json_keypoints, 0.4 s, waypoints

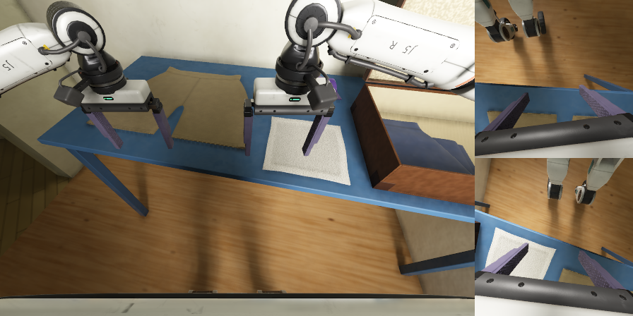R 430 -94 146, 0 0 -100, 0 100 0, 128. L 479 250 116, 0 0 -100, 0 100 0, 128. Base. Head 0 52. Camera 145 0 471, 62 0 -78, 0 -100 0
{"right": {"points": [430.2, -94.5, 266.2, 430.1, -168.4, 146.2, 430.1, -20.4, 146.3]}, "left": {"points": [478.7, 249.5, 236.4, 478.8, 323.6, 116.4, 478.9, 175.6, 116.3]}, "base": [0.0, 0.0, 0.000], "head": [0.001, 0.900]}

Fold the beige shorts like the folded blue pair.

{"right": {"points": [430.3, -94.1, 266.3, 430.2, -168.1, 146.2, 430.2, -20.1, 146.3]}, "left": {"points": [479.0, 249.7, 236.1, 478.9, 323.7, 116.1, 479.0, 175.7, 116.1]}, "base": [12.8, 1.5, 0.231]}
